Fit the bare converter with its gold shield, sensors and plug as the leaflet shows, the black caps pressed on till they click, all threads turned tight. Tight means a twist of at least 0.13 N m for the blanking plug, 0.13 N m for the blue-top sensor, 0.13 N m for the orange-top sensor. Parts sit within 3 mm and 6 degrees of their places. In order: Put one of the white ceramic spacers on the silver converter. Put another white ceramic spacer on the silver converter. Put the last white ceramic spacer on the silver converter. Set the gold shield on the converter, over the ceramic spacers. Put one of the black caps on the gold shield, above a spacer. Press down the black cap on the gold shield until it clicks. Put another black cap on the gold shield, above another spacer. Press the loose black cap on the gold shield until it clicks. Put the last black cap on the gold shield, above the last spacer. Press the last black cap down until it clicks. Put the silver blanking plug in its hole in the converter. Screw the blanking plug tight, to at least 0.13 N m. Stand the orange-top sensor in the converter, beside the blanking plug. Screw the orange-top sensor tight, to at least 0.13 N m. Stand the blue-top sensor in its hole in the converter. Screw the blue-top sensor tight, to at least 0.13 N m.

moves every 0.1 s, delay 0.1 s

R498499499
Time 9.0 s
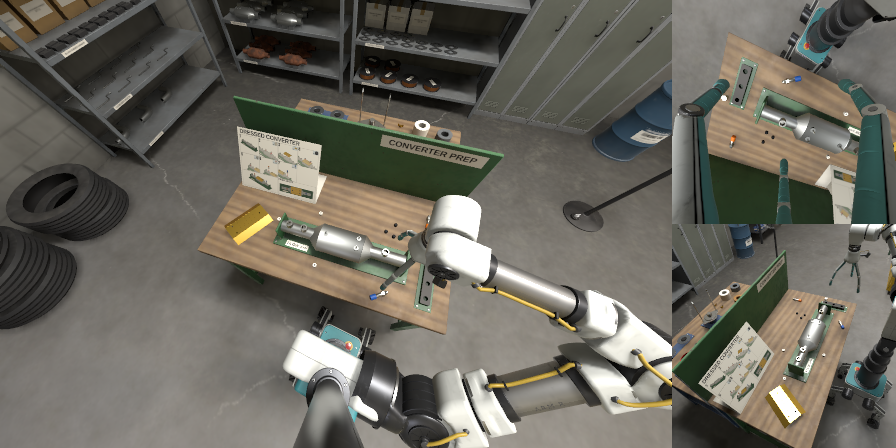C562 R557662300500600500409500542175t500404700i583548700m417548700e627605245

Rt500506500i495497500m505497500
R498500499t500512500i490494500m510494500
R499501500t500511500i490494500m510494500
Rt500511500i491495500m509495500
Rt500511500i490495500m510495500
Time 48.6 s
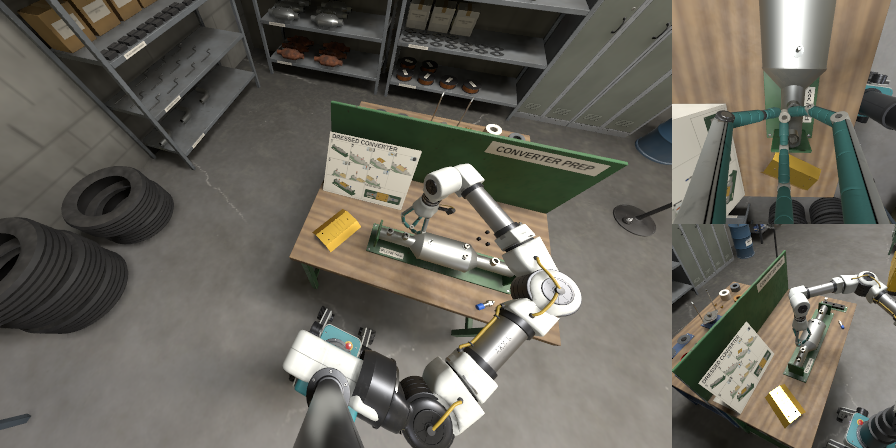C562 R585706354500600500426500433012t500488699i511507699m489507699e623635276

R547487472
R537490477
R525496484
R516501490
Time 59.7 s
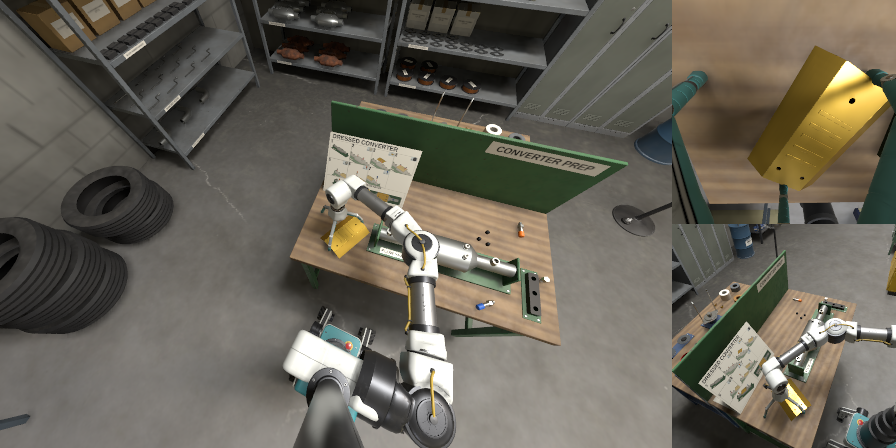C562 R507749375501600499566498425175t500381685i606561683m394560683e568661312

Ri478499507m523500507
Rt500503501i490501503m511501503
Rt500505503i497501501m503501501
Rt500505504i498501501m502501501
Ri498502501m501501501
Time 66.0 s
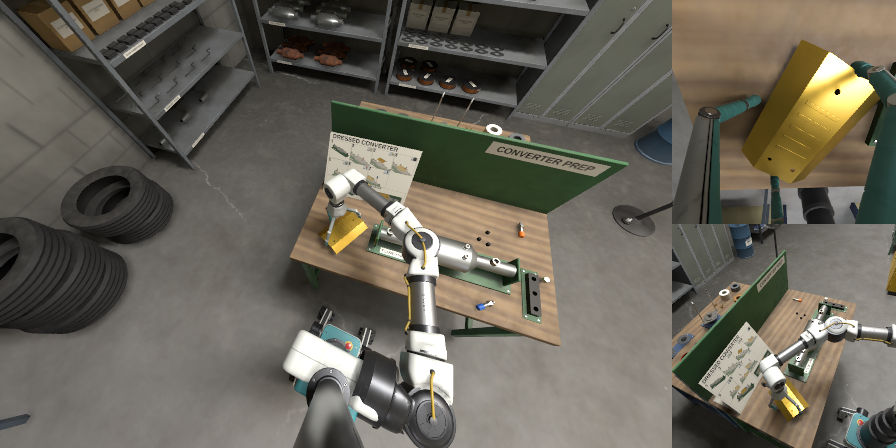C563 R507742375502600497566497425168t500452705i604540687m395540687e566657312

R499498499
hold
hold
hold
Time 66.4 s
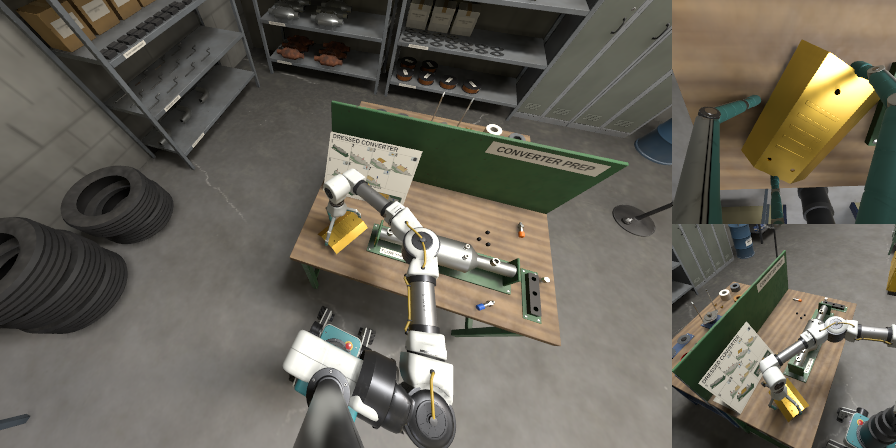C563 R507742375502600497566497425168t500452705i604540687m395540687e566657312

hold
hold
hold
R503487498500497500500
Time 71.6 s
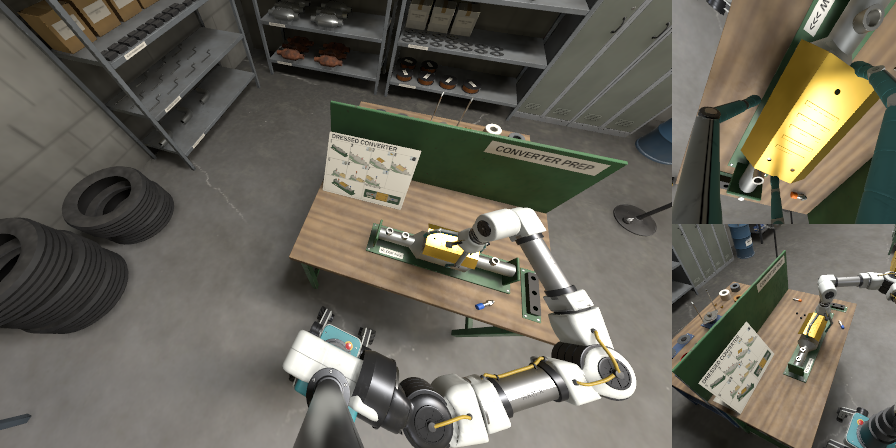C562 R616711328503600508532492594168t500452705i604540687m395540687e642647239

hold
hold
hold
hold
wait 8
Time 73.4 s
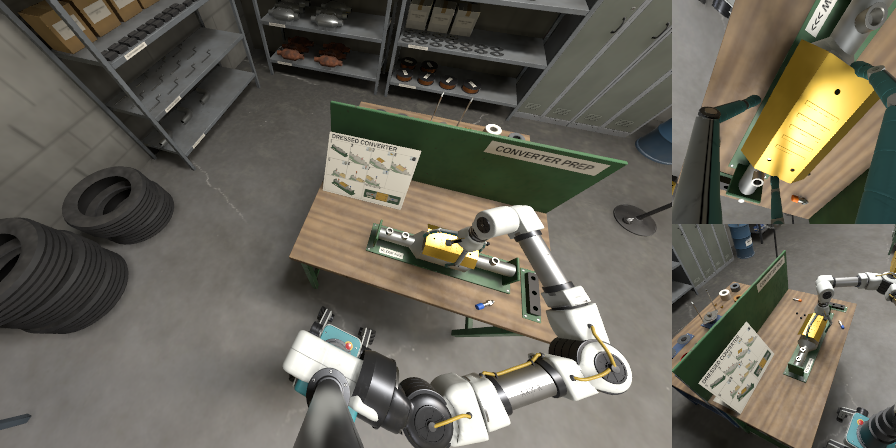C562 R616712329501600504532496595168t500452705i604540687m395540687e642647242

R499507502e498500507
R499507501
R499507500
R499507499
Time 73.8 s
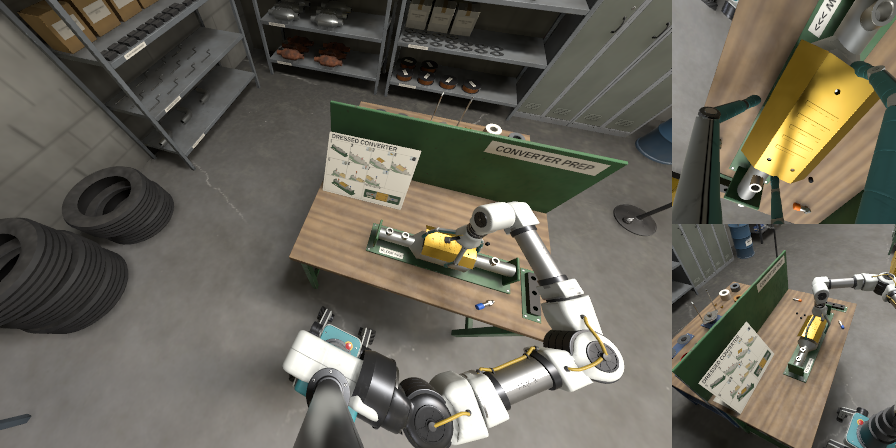C562 R616715329500600498532502595168t500452705i604540687m395540687e640647245

R499507499
hold
hold
hold
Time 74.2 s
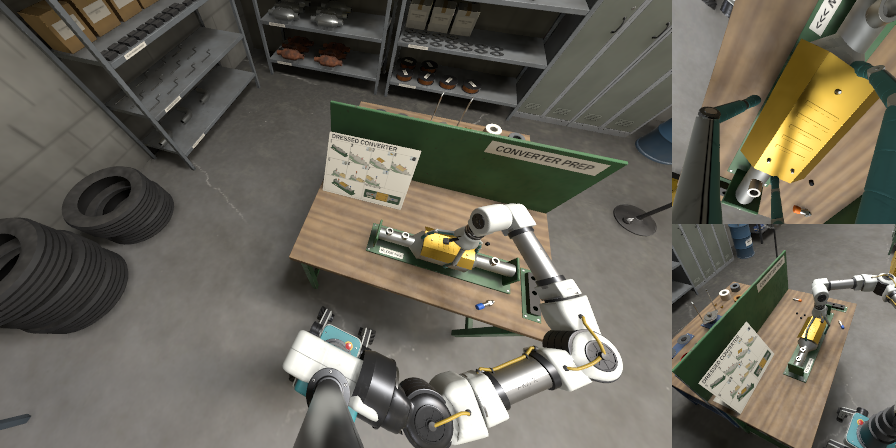C562 R616718329500600498532502595168t500452705i604540687m396540688e641648245

hold
R499499499500500500500
hold
Rt500493500i459495511m541495511
Rt500464495i471501510m529502510
Rt500446488i494515500m505515500
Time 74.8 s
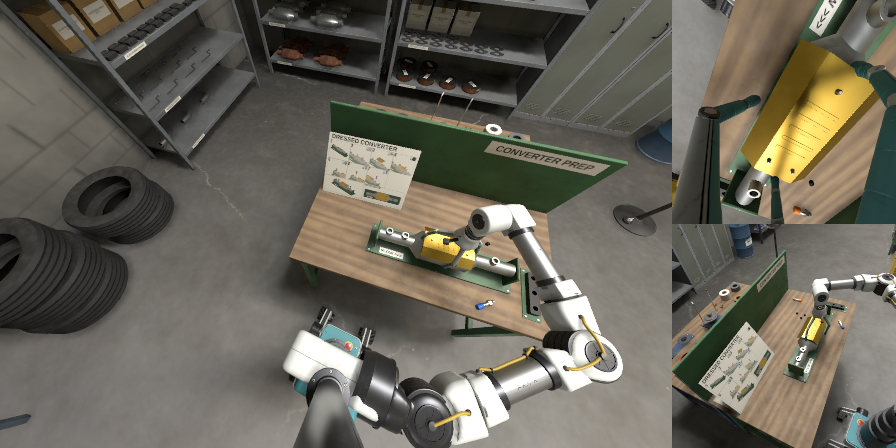C562 R617718329500600498532502595170t500450705i605540687m396540687e641648245

Rt500444482i503519495m496520495
R499498501t500465486i503518495m496519494
Rt500481490i503511496m496511495
Ri501508497m499504498
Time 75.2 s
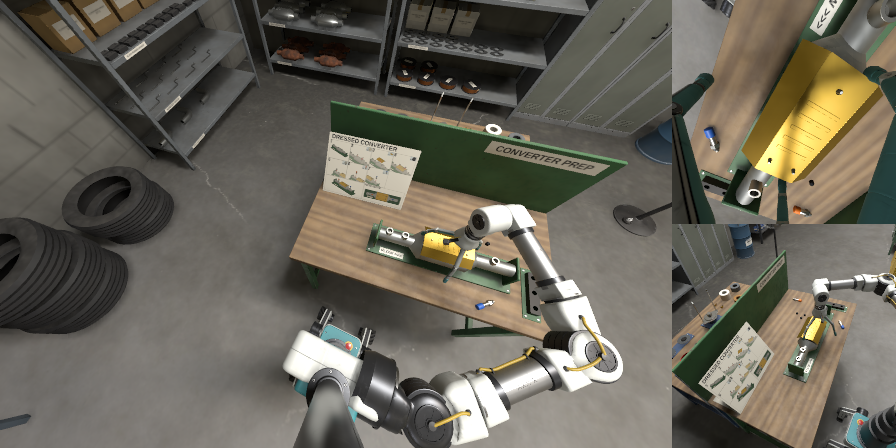C562 R617718329500600498532501595175t500383687i608559682m392560683e641648245

Ri500502499m501500500
Ri500499500m500499500
R499493500
R499481499i501499500m499499500
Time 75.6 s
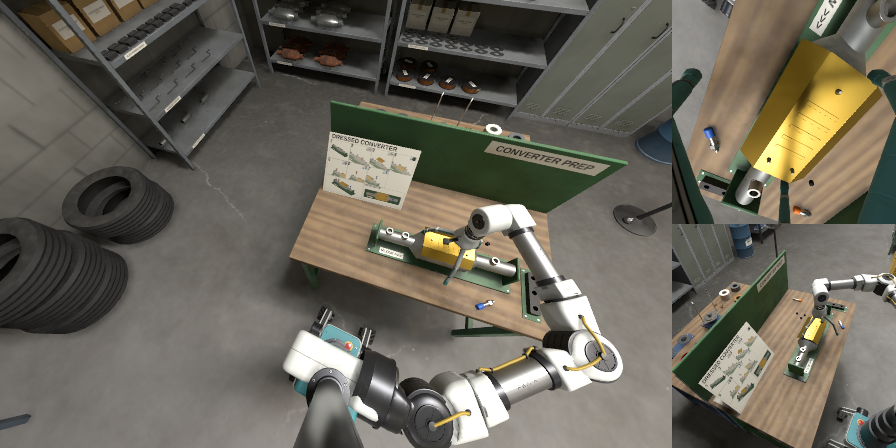C562 R617718329500600498532502595175t500376683i607563682m393563682e641648245

R499473499
R498470499
R498475500
R498482500i499500500
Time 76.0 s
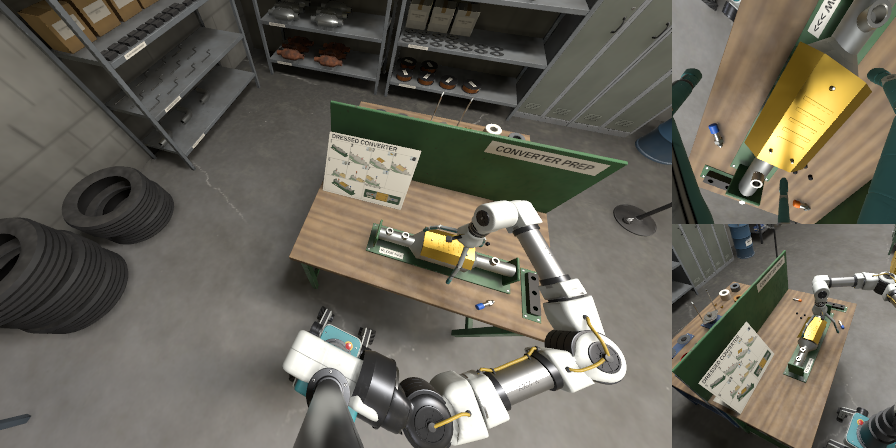C562 R617711329500600498532502595175t500376683i608563682m392562682e641646245

R499488500
hold
hold
hold
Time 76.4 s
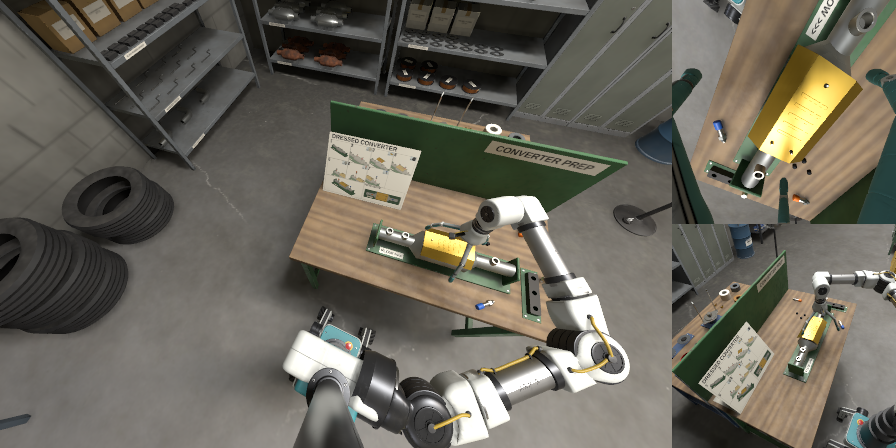C562 R617707329500600498532502595175t500376683i607562682m392562682e640644246

hold
Ri501500500m501500500
Rt500504503i497498503m504498503
Rt500512509i489494509m511494509
Rt500518512i482489514m518490514
Rt500521511i481489513m519489513
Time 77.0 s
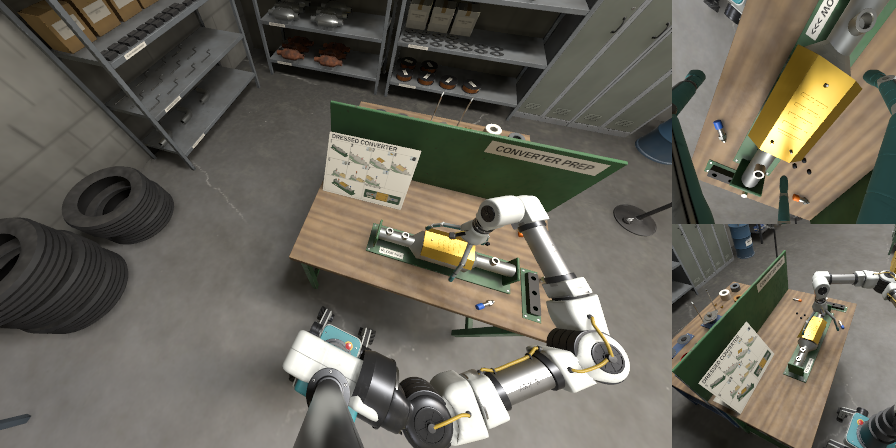C562 R617707329500600498532502595175t500381687i603560686m397559686e640644246

Rt500515507i487492508m514492508
hold
hold
hold
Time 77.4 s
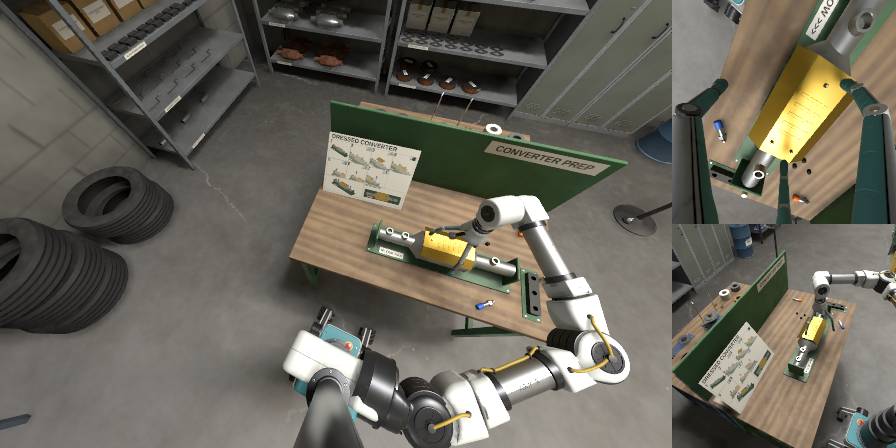C562 R617707329500600498532502595175t500403699i584548699m417548699e640644246

R498488499t500504500i497498500m504498500
R498478499t500509500i492495500m508495500
R498473500t500513500i489494500m511494500
R498475499t500513500i490494500m511494500
R499481500t500513500i490494500m511494500
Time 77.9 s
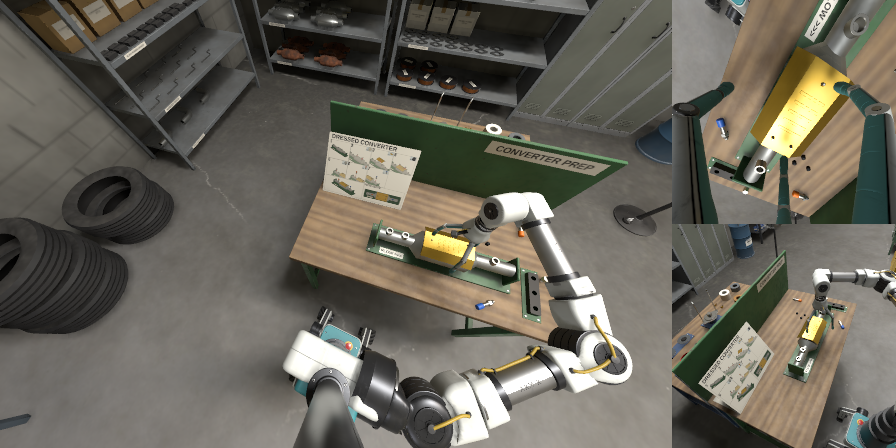C562 R617702329500600498532502595159t500414699i575543700m426543699e640643246

R499486500t500512500i490494500m511494500
Rt500513500i490494500m511494500
Rt500513500i489494500m511494500
Rt500512500i489494500m511493500
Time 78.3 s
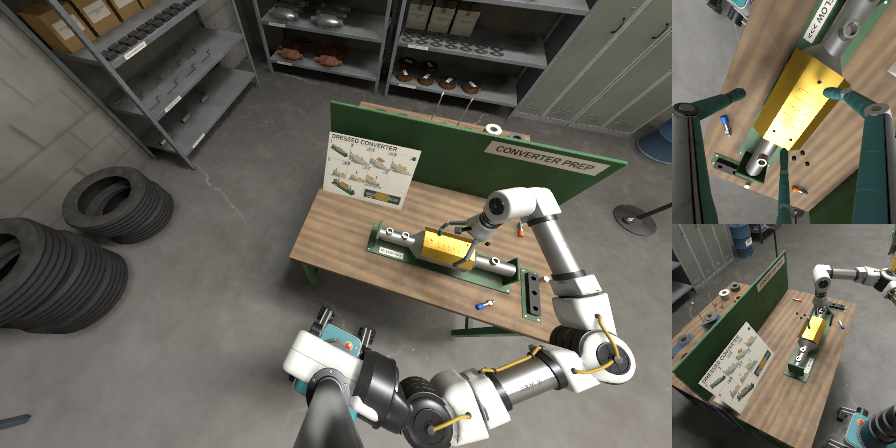C562 R617697330500600498532502595126t500432699i561535699m441535699e639641246

R498498499t500512500i489494500m511493500
Rt500512500i489494500m511494500
Rt500512500i490494500m511494500
Rt500512500i490494500m511494500
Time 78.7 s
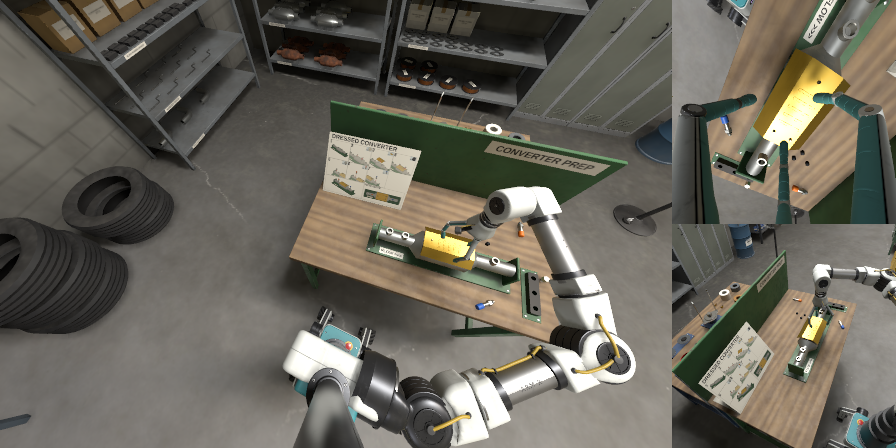C562 R617697329500600498532502595092t500449699i547527699m455526699e639641246

Rt500512500i490494500m510494500
Rt500512500i490494500m510494500
Rt500512500i490494500m510494500
Rt500512500i490494500m510494500 B506497500
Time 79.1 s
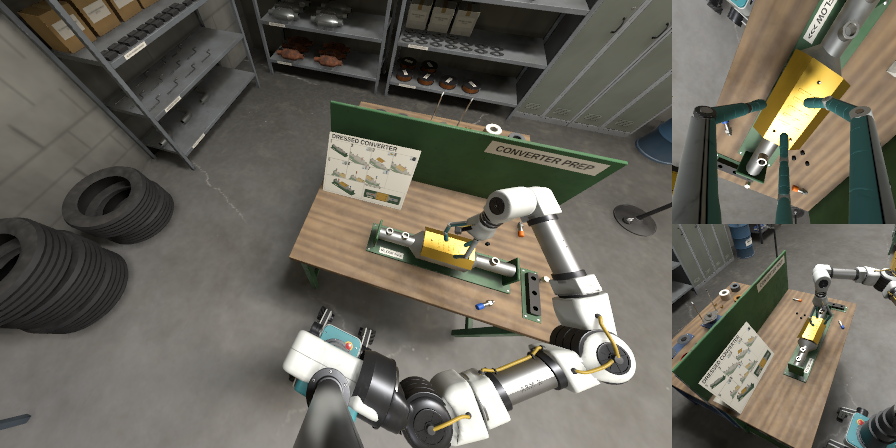C562 R617697329500600498532502595061t500465699i534519699m469518699e639641246

Rt500511500i490494500m510494500 B519489500
Rt500505500i490494500m504498500 B532481499
Rt500503500i496498500m504498500 B541475499
Rt500501500m501500500 B545472499
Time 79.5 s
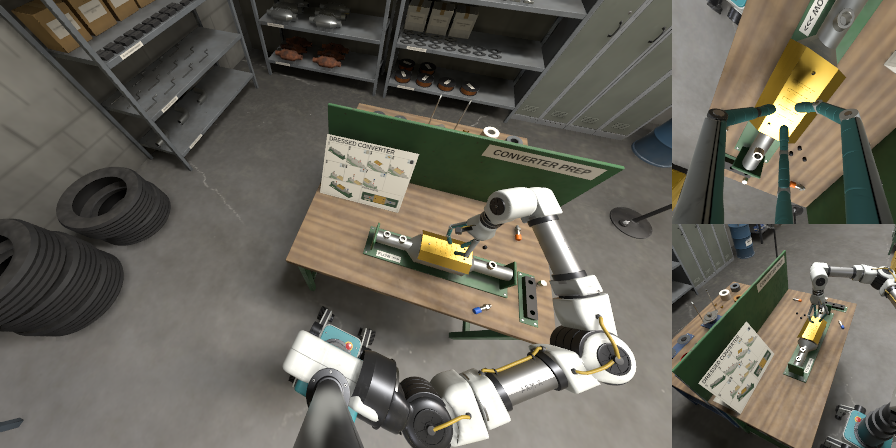C562 R619696329501600498532501595032t500479699i521512700m480511699e643641246

Rt500507498i493496498m508495498 B543473499
Rt500501500i498499500m501499500 B536479499
Rt500503499i495497499m504497499 B525487500
Rt500497501i502501501m498501501 B511495500
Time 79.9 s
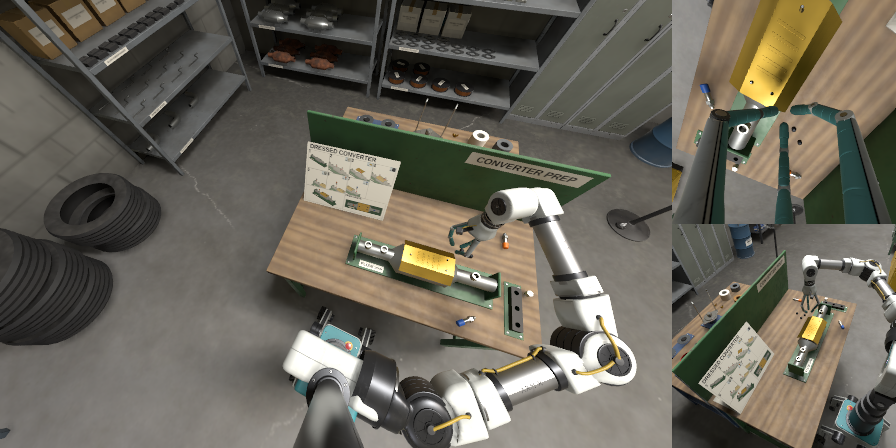C562 R617697329499600498532502595021t500483698i515509699m485509698e638641246

Rm498501501
Rt500497501
hold
hold
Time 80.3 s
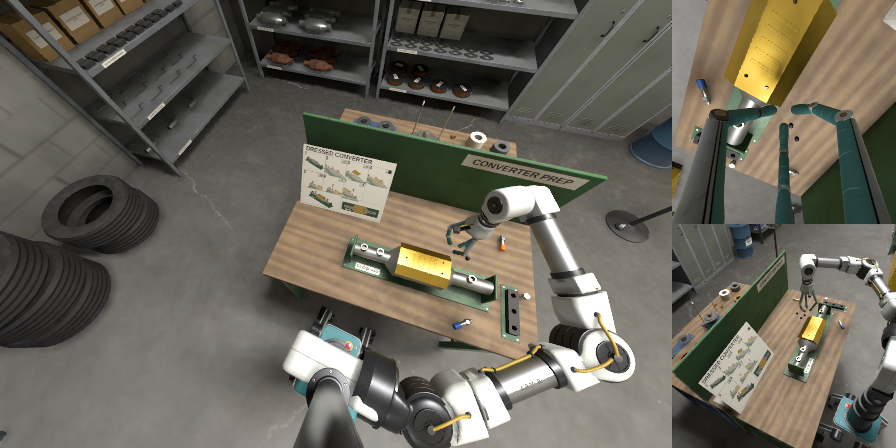C562 R615696330500600498532502595026t500481699i517510699m483510699e638640248

hold
hold
hold
hold
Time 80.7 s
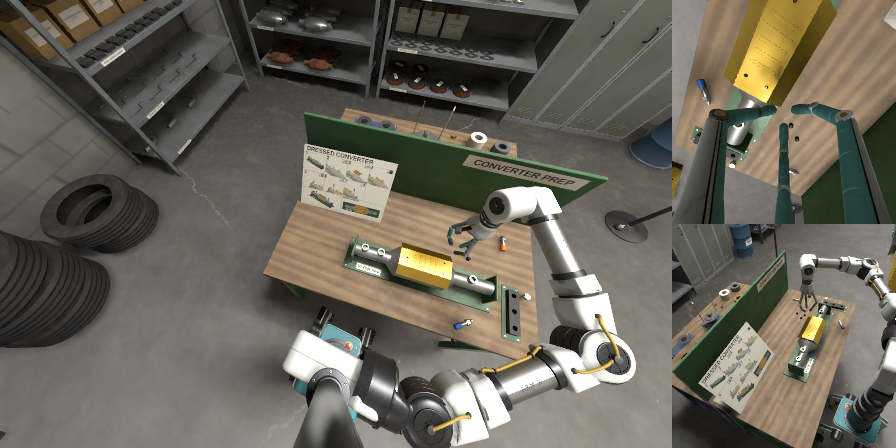C562 R617697329500600498532502595026t500480699i517510699m483510699e640641246

hold
hold
R502490501500501500500
R508485503500502500500
R518499507500504500500
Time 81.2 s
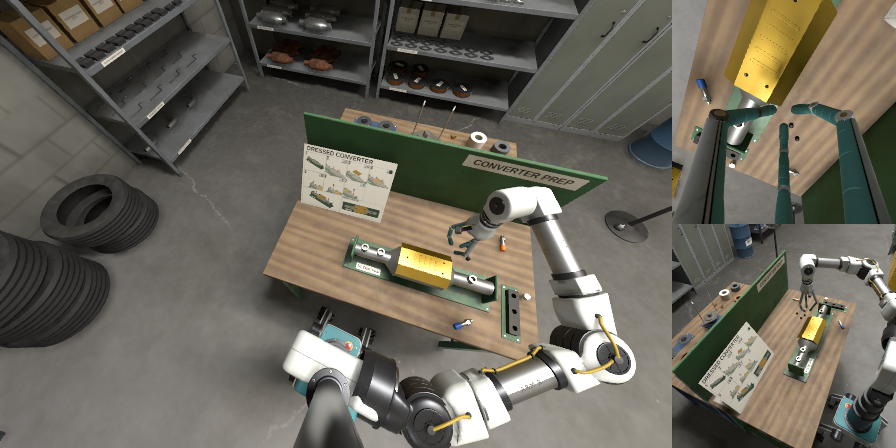C562 R617696330500600498532502595026t500480699i517510699m483510699e639641247

R527522511501506500500
R534542514501507499500
R538551515501508499500
R539554515501508499500
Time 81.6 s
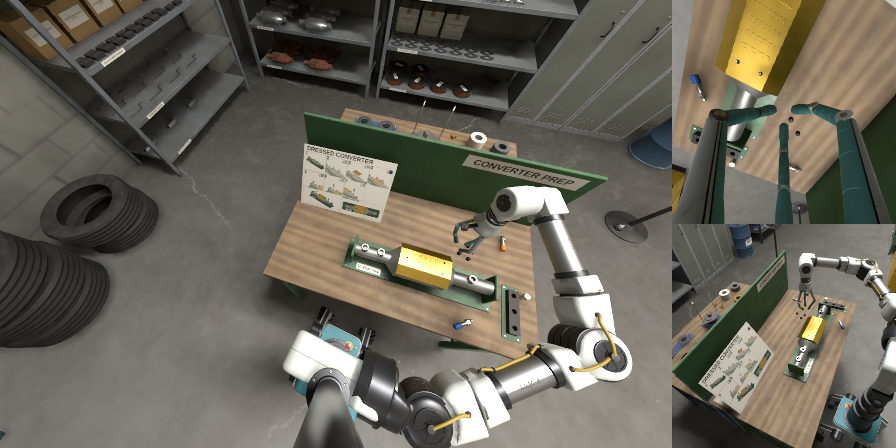C562 R625701333499600499538501593026t500480699i517510699m483510699e640643247

R539554514501508499500
R537552514501507499500
R534549513501507499500
R527542510501506499500
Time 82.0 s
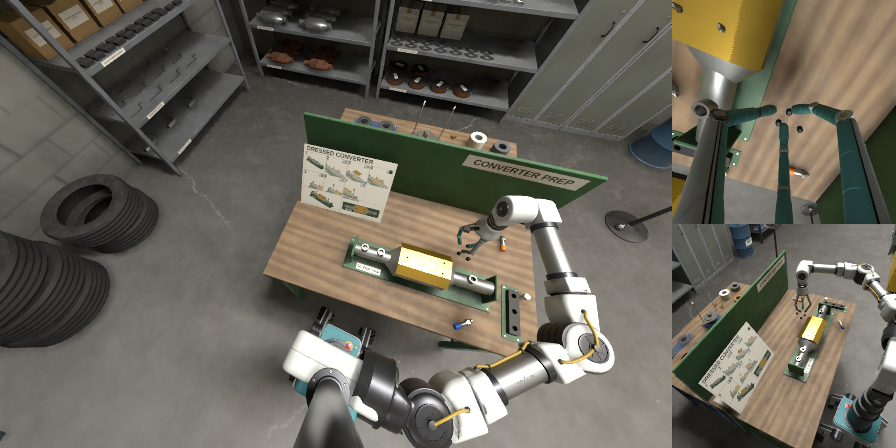C562 R638719338500600499546501589026t500480699i517510699m483510699e639650249

R518534507
R510524504501502499500
R505517501
R502511501
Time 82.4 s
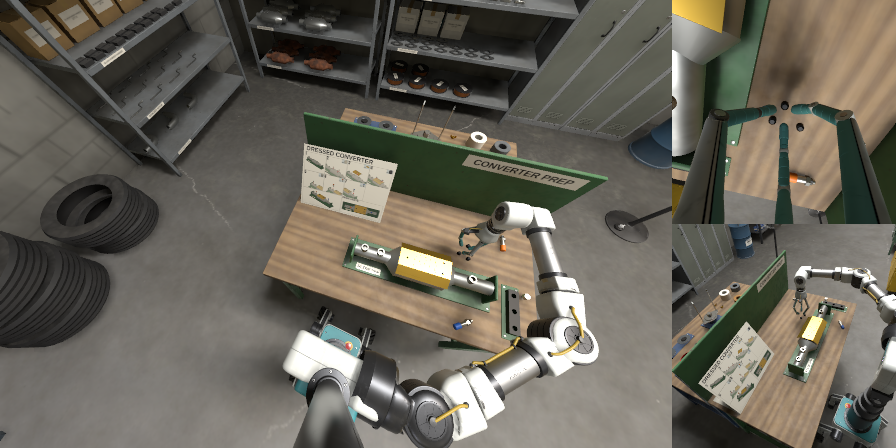C562 R645731341500600499550501586026t500480699i517510699m483510699e639655252

R500507500
R499504499
R498502499
hold
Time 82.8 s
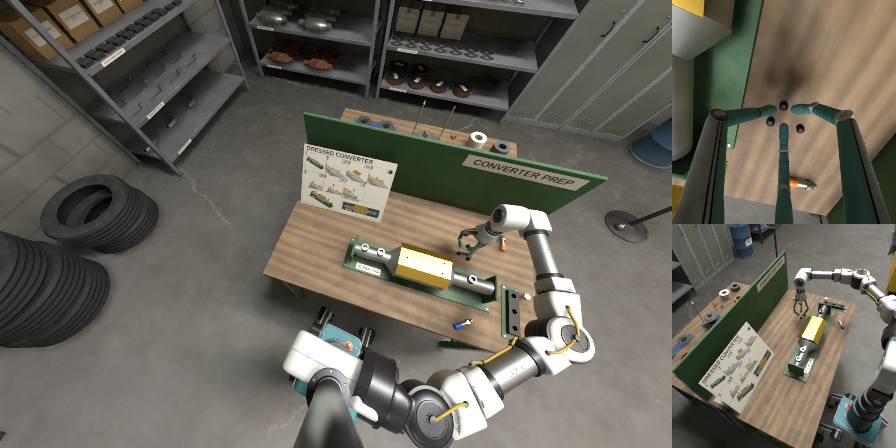C562 R646735341500600500550500586026t500480699i517510699m483510699e638657252

hold
R499499500
hold
hold
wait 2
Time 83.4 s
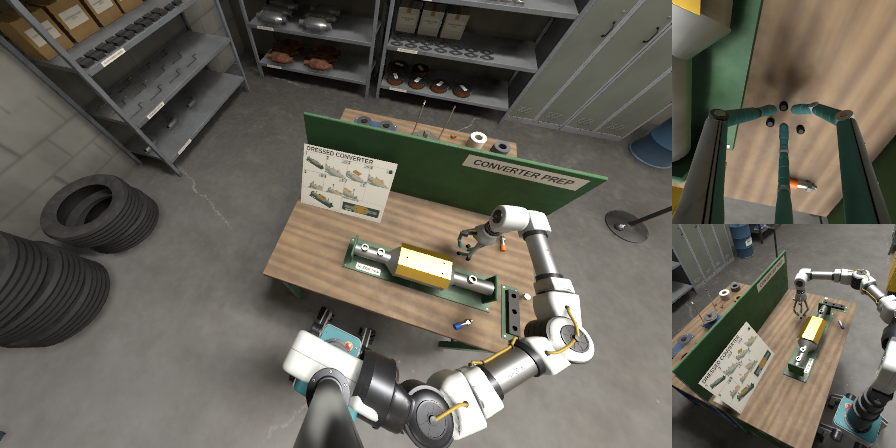C562 R646735341500600500550500586026t500480699i517510699m483510699e639657252

hold
R499498499
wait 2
R498508498e500502500
R498517498
R498523498
R499522499
R499517499
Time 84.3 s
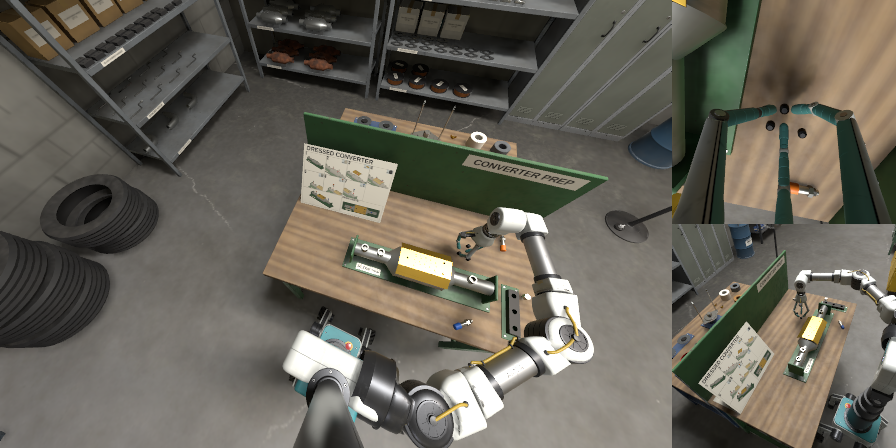C562 R646740341500600500550500586026t500480699i517510699m483510699e639658252

R498511499
R498506499
hold
hold
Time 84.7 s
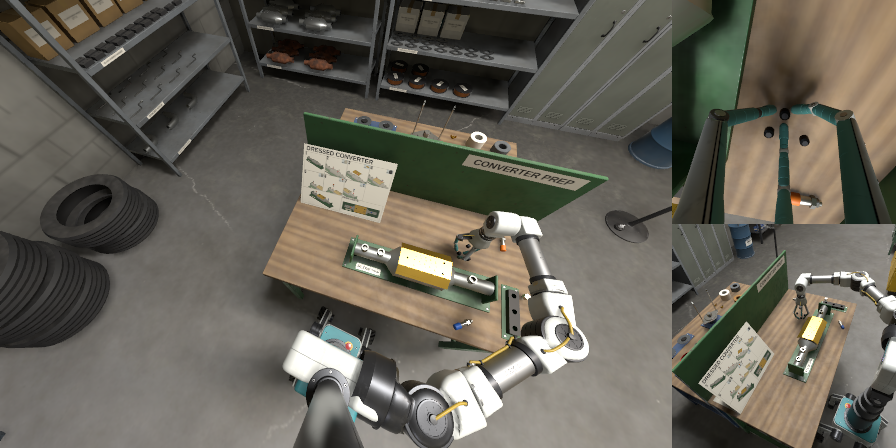C562 R646745340500600500550500586026t500480699i517510699m483510699e638660252

Rt500503500i498499500m502499500
R499498500t500505500i496498500m504498500
Rt500505500i496498500m504498500
Rt500505500i496498500m504498500
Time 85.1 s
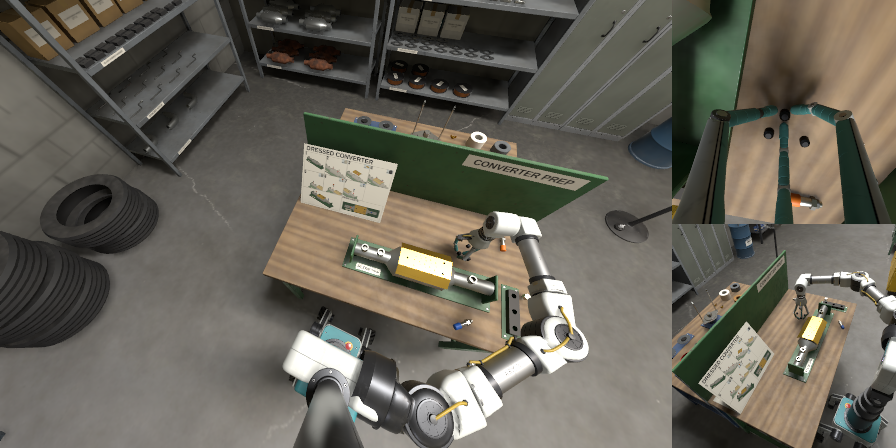C562 R646745340500600500550500586021t500483699i515509699m485509699e638660252

Rt500505500i496498500m504498500
Rt500501500i496497500m504497500
Rt500503498i496497498m504497498
Rt500507497i491494496m509495496
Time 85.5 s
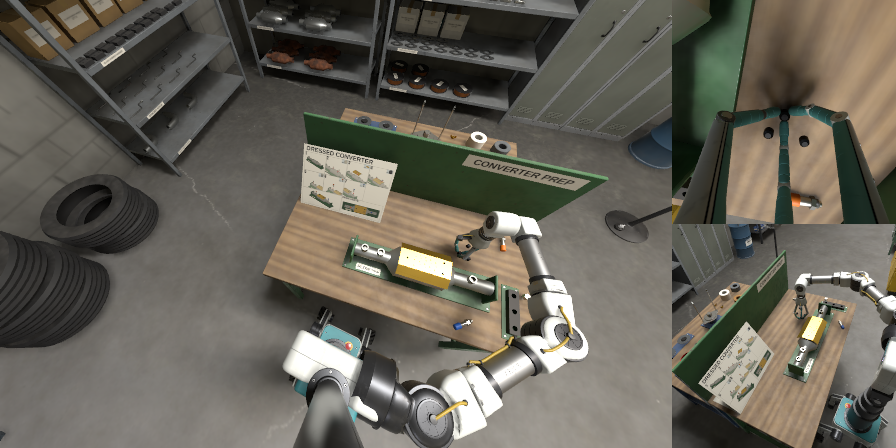C562 R646745341500600500550500586015t500487700i512507700m488507700e638660252

Rt500512496i486492494m514493494
hold
hold
Rt500509497i486492494m513492495
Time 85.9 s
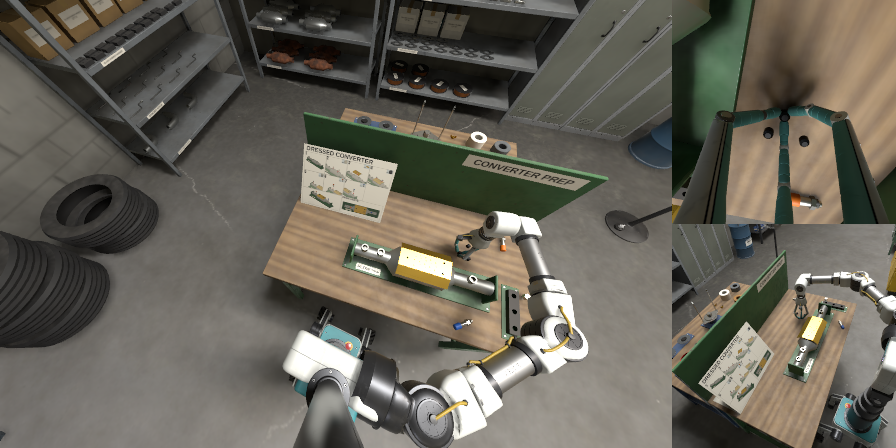C562 R646745341500600500550500586012t500489699i512506699m489507699e638660252

hold
hold
R497485499
R496469498
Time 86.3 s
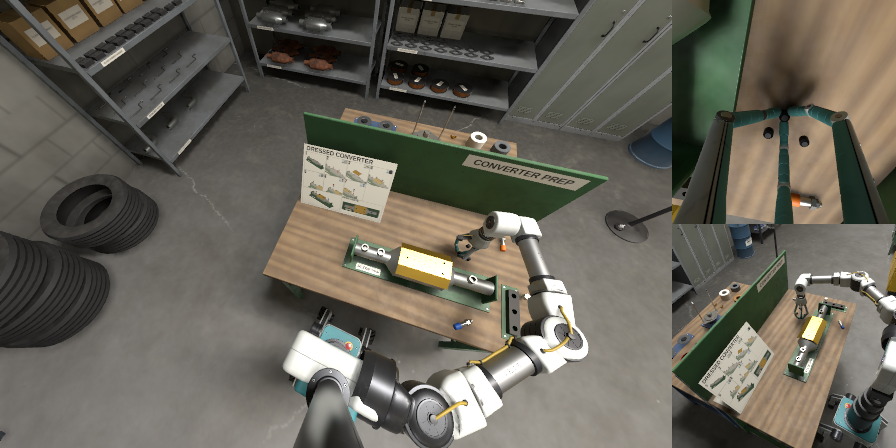C562 R646745341500600500550500586012t500489699i511506699m489506699e638660252

R492451498
R487441496
R478437495
R468438493
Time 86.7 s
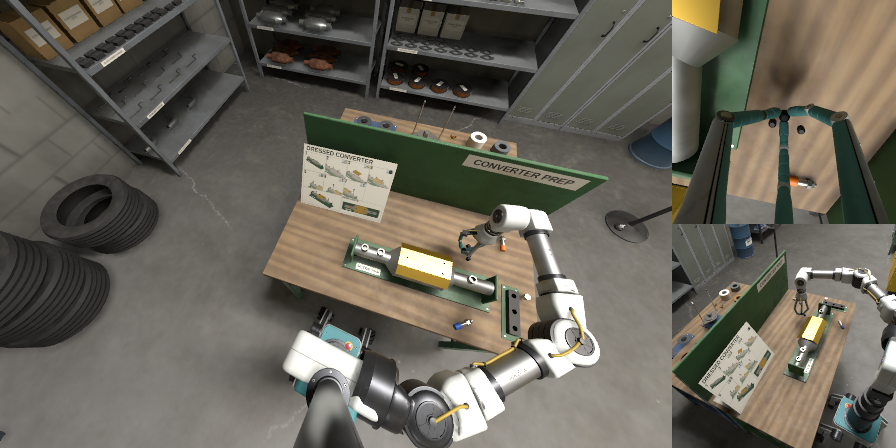C562 R644730340501600500550500586012t500489699i511506699m489506699e639655251

R455448490
R445460487i486493495e501484493
R437471484e500487497
R433477483e500490497
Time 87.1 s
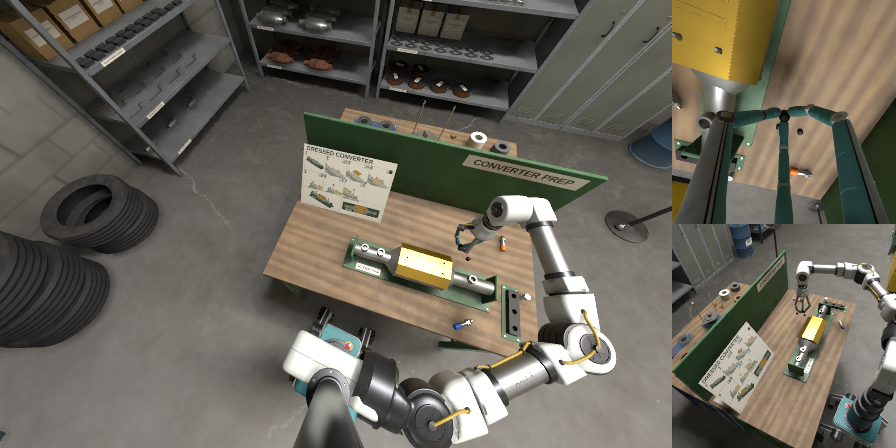C562 R629714337501600500550499586012t500489699i511507699m489506699e639648249

R431481483e498491503
R430482483
R430483484m514493494
R431483484
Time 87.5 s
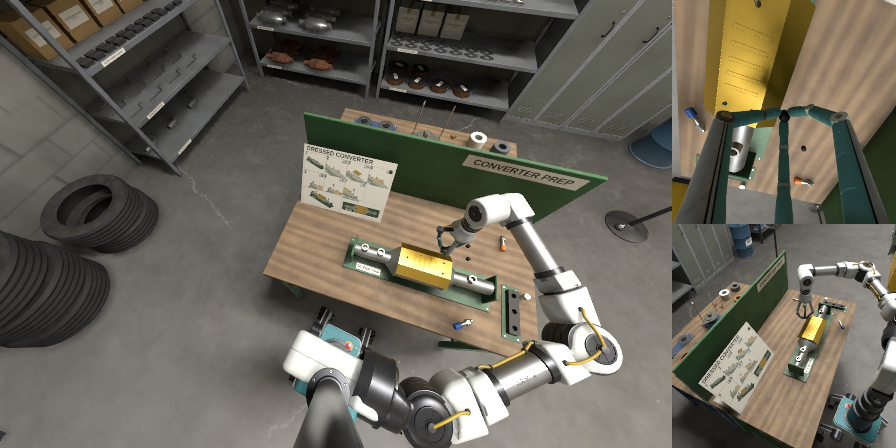C562 R607708332501600500551499586012t500489699i511507699m489506699e639645249

R432483484
R435484484
R444486486
R455490489
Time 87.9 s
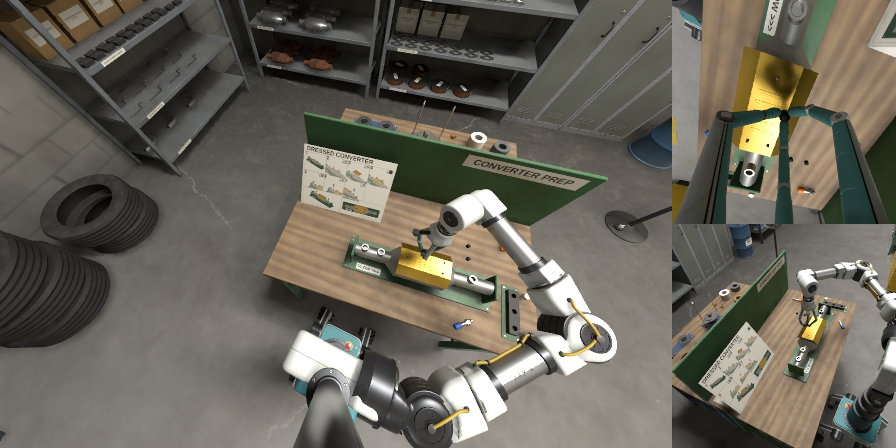C562 R586703327501600500550499586012t500489699i511507699m489507699e637642255

R469496492
R479501494
R488504497
R493505498
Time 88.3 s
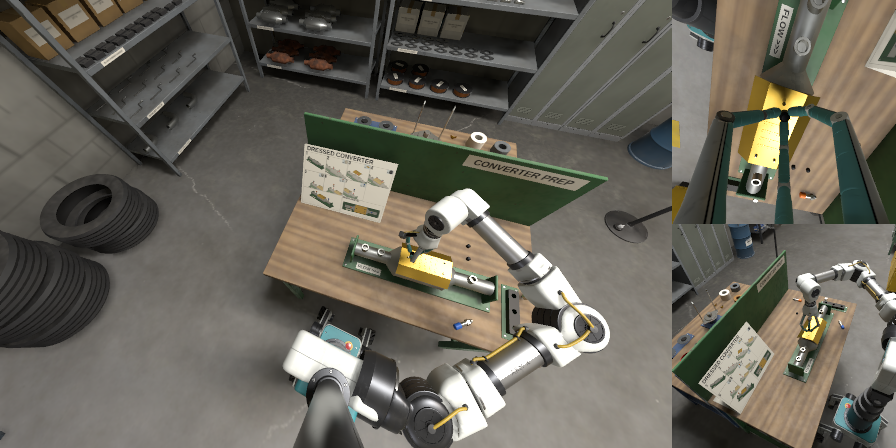C562 R576702325501600500551500586012t500489699i511507699m489507699e635641260

R497504499
R498503499
hold
R499501500
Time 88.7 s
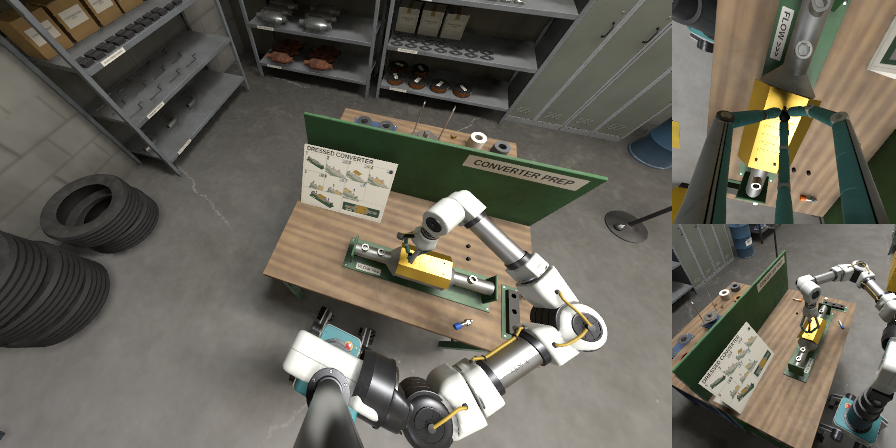C562 R575703325500600500550500586012t500489699i511507699m489507699e634641260

R499500500
hold
hold
R498505499501500501500
R498511499502500502500e505504491
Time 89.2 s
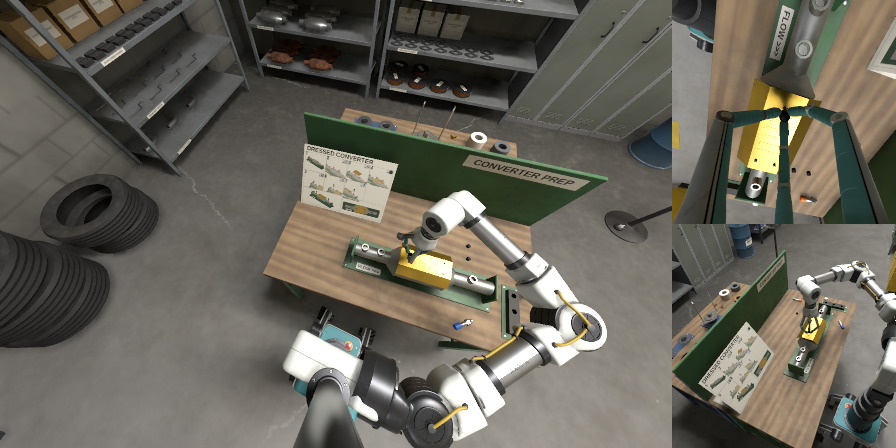C562 R575704325500600500550500586012t500489699i511507699m489507699e634642260

R498514499e505507492
R498513499e504507494
R498511500e503506496
R498509500t500507498i489494496m511495496e503505496
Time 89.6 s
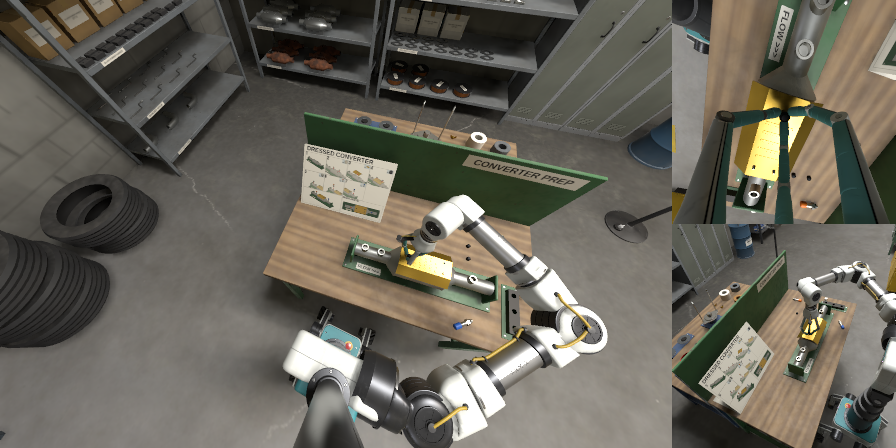C562 R575708325498600501550500586012t500489699i511507699m489507699e635643259

Rt500502500i496498499m504498499
Rt500499500i501500500m499500500
Rt500499500i501501500m499501500
Rt500499500i502501500m499501500
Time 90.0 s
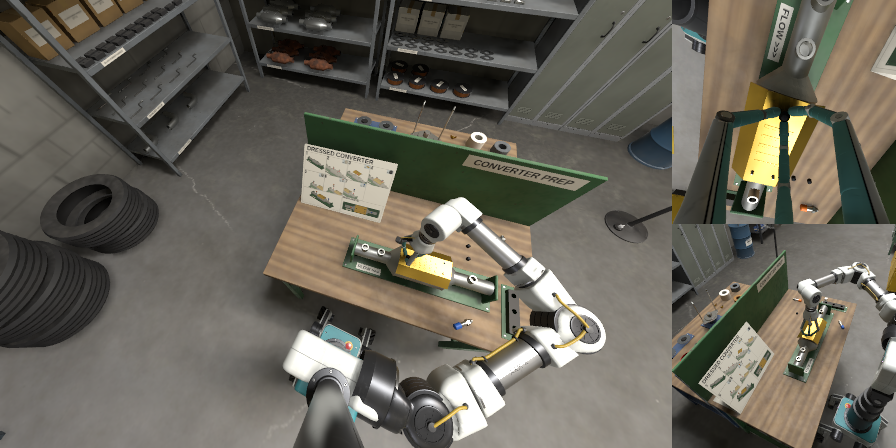C562 R575710325498600502550499586014t500487699i512507700m488507699e636644259

Rt500498500i502501500m498501500
Rt500495500i504502500m496502500
Rt500495500
Rt500496500
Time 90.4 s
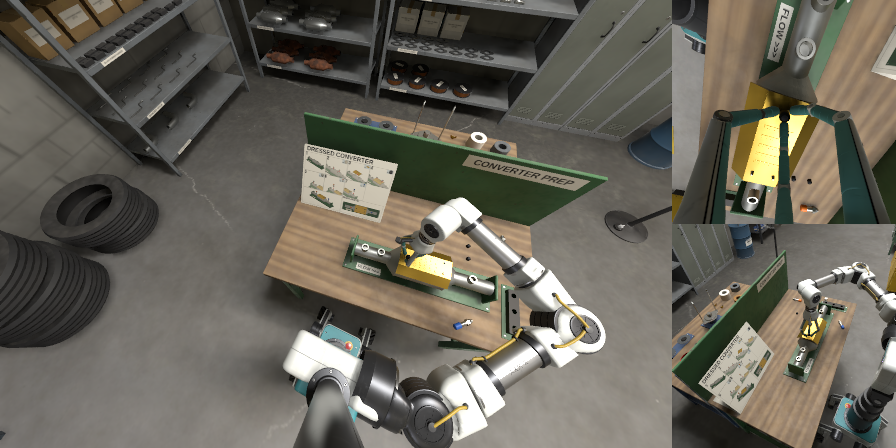C562 R575711325498600502550499586021t500484699i515509700m485509699e636644259

hold
hold
hold
R499494500
R499489500
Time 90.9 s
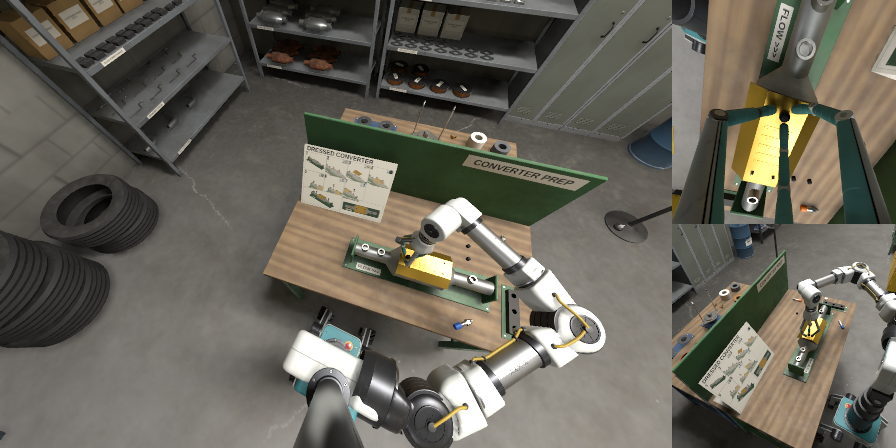C562 R575711325498600502550499586026t500480699i517510700m483510699e636644259

R499486500499500499500
R499487500498500498500
R499490500
hold
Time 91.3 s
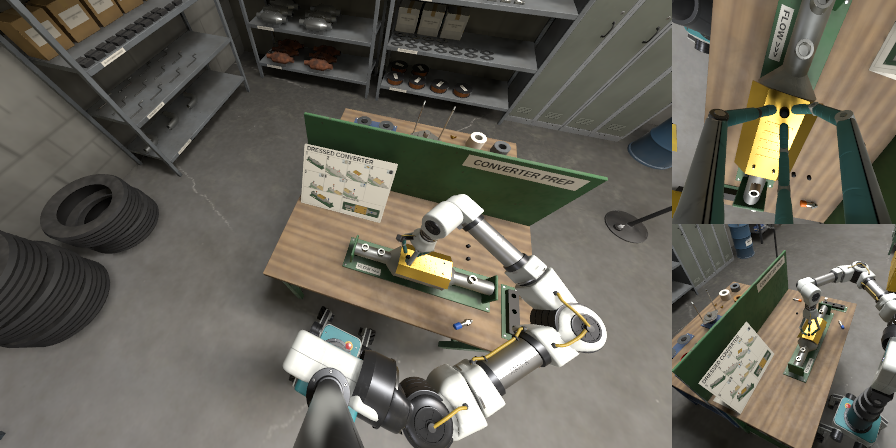C562 R575707325499600500550500586026t500480699i517510700m483510699e635643260

hold
Rt500502500i497498500m502499500
Rt500504500i496497500m504498500
R498499500t500504500i496497500m504498500
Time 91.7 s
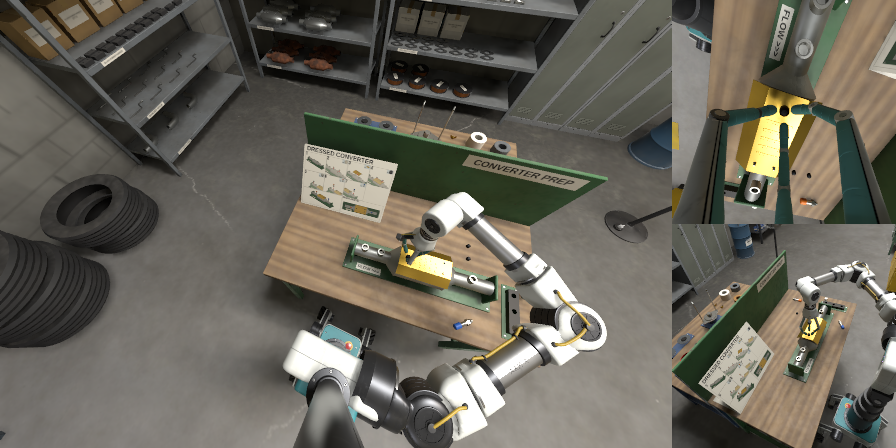C562 R575706325500600500550500586023t500482699i515509700m484509699e635642260

Rt500504500i495497500m504498500
Rt500504500i495498500m504498500
Rt500504500i495498500m504498500
Rt500504500i495497500m504497500
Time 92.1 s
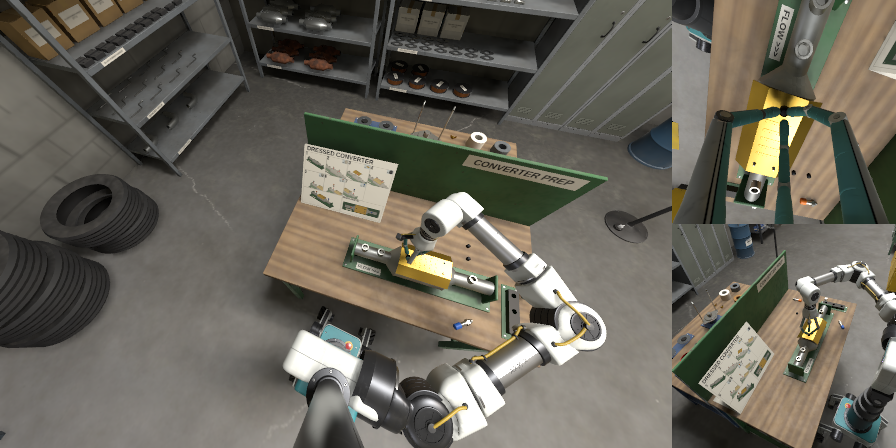C562 R575706325500600500550500586011t500487699i509505700m490506699e635642260

Rt500504500i496497500m504497500
Rt500504500i495497500m504497500
Rt500504500m504498500
Rt500505500m504498500
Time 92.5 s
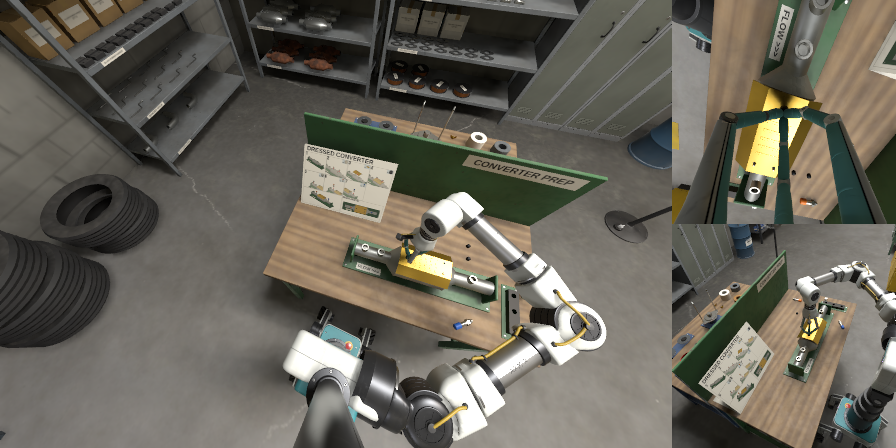C562 R575706325500600500550500586001t500492699i505503700m494503700e635642260

R499501499t500505500
R499503499t500505498i492495497m507496497
R499505499t500505498m508495497
R498506499
